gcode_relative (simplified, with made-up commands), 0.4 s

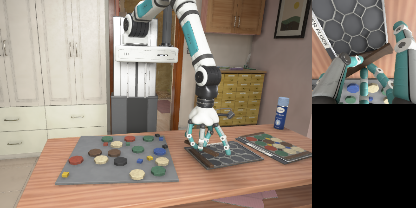R 607 219 59, 0 -1 -100, 55 -83 1, 16, tips 0 -16 146, 93 -31 143, 9 13 147, -9 13 146, -96 -31 142. Base. Camera 1347 -52 412, -96 13 -26, 13 99 4

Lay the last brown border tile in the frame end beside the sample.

G91 G1 X-22.8 Y90.0 Z-0.3 A0.5 B-0.1 C-8.1 S1.4
